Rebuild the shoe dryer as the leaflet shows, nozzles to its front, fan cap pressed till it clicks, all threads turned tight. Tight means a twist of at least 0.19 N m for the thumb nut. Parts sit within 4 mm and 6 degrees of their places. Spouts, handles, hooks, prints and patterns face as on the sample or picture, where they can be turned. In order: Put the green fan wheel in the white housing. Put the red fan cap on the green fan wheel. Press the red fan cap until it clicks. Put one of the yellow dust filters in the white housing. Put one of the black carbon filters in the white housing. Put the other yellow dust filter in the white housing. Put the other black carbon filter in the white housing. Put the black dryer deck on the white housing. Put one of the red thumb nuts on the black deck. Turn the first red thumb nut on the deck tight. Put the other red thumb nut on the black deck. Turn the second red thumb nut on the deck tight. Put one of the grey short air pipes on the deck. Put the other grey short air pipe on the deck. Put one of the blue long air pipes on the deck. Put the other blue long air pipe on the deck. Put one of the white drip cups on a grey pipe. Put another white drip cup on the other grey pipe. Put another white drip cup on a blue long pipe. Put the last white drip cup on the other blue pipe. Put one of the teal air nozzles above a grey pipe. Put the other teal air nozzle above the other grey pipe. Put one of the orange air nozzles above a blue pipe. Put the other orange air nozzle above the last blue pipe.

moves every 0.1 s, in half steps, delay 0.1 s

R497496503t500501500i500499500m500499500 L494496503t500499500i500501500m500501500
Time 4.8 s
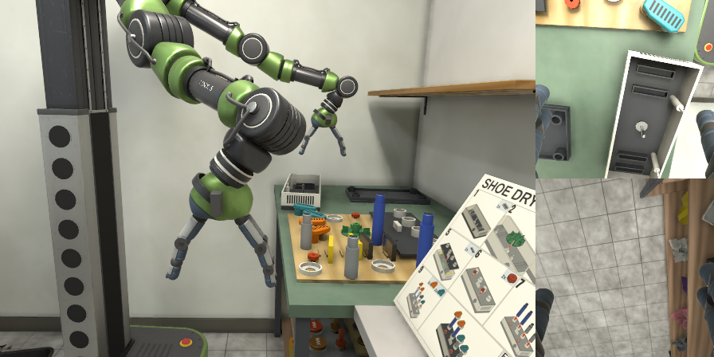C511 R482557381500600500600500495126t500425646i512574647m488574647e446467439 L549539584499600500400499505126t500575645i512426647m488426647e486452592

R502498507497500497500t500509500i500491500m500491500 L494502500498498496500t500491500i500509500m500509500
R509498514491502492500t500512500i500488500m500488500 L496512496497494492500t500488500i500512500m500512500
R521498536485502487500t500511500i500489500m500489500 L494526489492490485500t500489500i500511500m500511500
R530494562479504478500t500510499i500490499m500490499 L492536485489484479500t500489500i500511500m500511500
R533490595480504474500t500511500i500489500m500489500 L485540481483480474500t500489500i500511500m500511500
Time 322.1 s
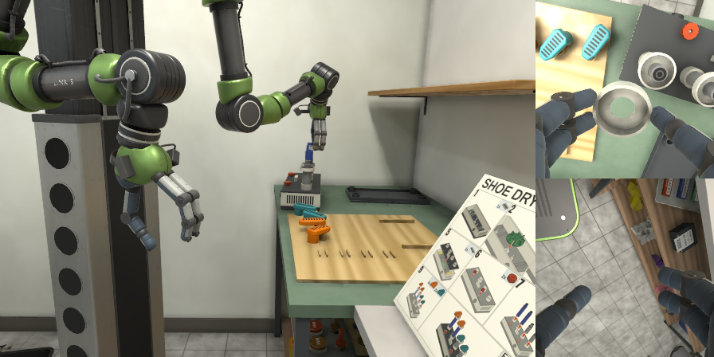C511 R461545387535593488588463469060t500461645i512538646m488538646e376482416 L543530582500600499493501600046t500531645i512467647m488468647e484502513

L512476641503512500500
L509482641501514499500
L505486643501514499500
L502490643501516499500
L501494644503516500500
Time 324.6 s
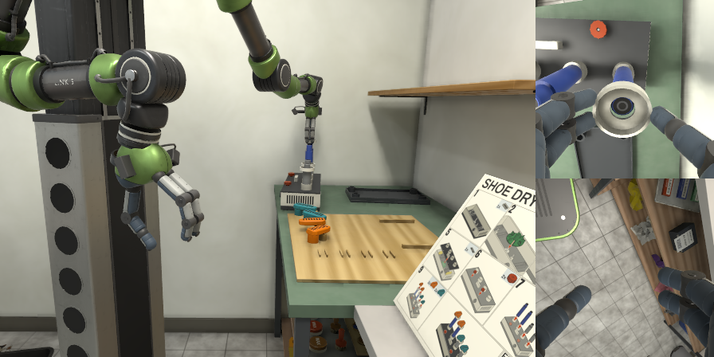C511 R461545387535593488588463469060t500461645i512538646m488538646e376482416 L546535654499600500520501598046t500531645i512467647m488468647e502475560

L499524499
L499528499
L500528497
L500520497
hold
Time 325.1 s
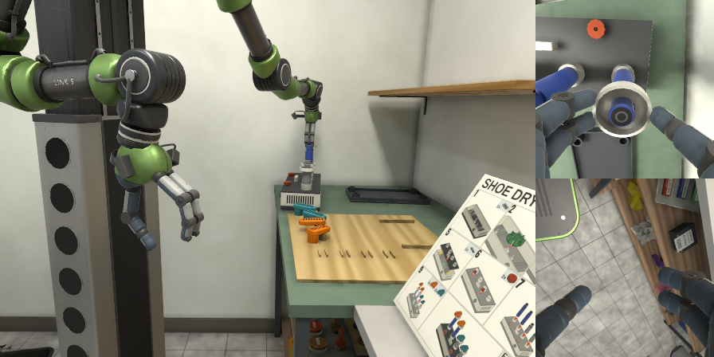C511 R461545387535593488588463469060t500461645i512538646m488538646e376482416 L546540654499600499520501598046t500531645i512467647m488468647e502474561

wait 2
Lt500495499i500506499m500505499
L499500499t500498500i500502500m500502500
L499498499t500501500i500499500m500499500
L499496499t500502500i500498500m500498500
L499482499t500503500i500496500m500496500
L498462496t500504500i500495500m500495500
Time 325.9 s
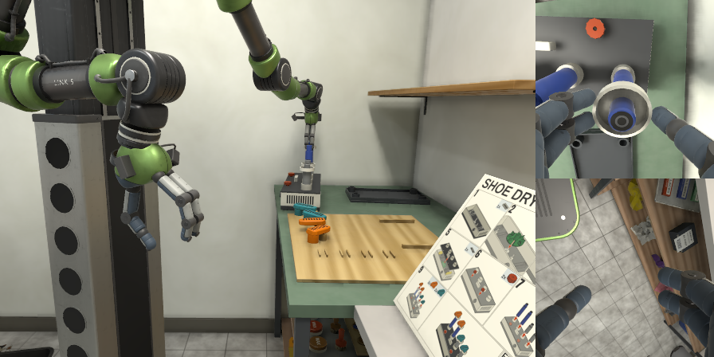C511 R461545387535593488588463469060t500461645i512538646m488538646e376482416 L546540654499600499520501598051t500533645i512465647m488466647e502474561

L504434484500502500500t500513500i500488500m500489500
L510416466500504500500t500516500i500487500m500486500
L525424431500510500500m500489500
L538448399500516500500
L548474376500520500500
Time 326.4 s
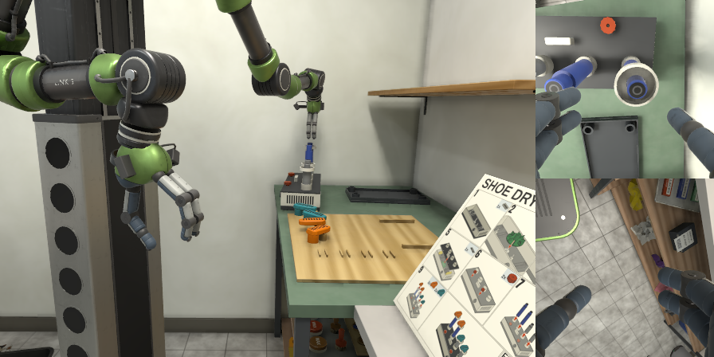C511 R461545387535593488588463469060t500461645i512538646m488538646e376482416 L549527645499600500525500597080t500549645i512452647m488452647e502480554

L552490369500522500500
L552502366499524499500
L552508366497526500500
L549512366497526500500
L549514366499526501500
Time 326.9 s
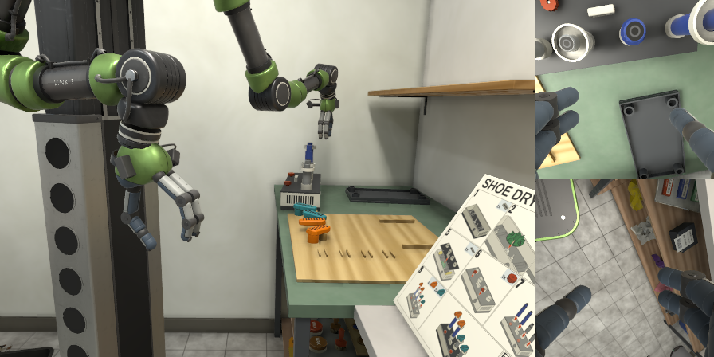C511 R461545387535593488588463469060t500461645i512538646m488538646e376482416 L560527618499600500541500591082t500550645i512451647m488451647e500491537

L546518366500526500500
L545522365499528499500
L542526365499528499500
L539528365499528499500
L536532365499530499500
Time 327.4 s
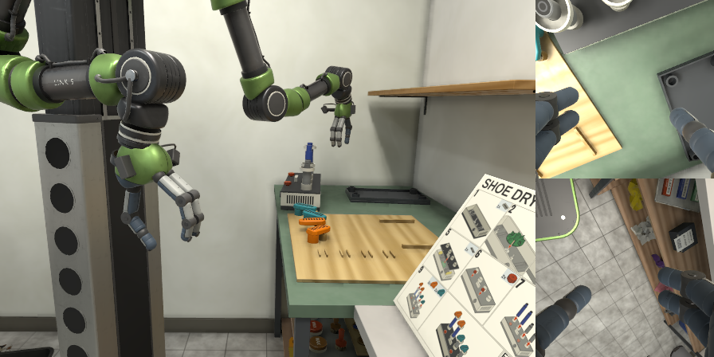C511 R461545387535593488588463469060t500461645i512538646m488538646e376482416 L570532590499600500558500581082t500550645i512451647m488451647e496498522

L534534365499530499500
L531538366499530499500
L529540364500530500500
L528542366500532500500
L527544367499532499500
